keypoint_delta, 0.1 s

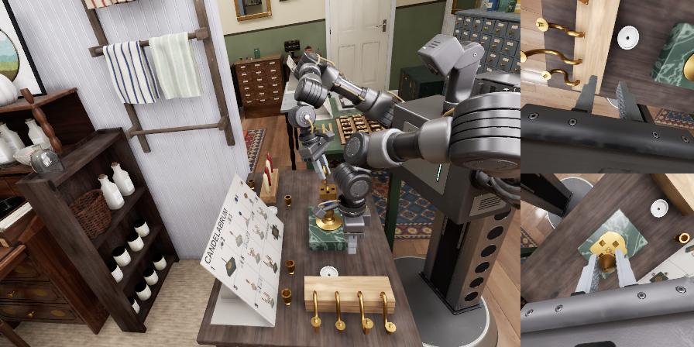R 140 521 814, 27 94 -21, -61 0 -80, 25. L 159 594 556, 0 100 0, 13 0 99, 31. Base. Camera 780, -8 51 85, 99 15 0

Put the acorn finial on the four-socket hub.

R505501497493501490506501508 L500500500 B500500500
